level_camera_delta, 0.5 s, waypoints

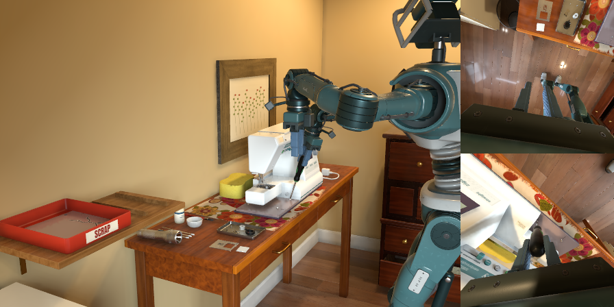R 285 432 1841, -24 95 17, 35 26 -90, 25. L 192 287 1350, 0 100 1, 49 0 87, 24. Base. Camera 1382, 0 21 98, 100 2 0

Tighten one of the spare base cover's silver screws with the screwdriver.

R498499501530382479475 L500500500500500500501
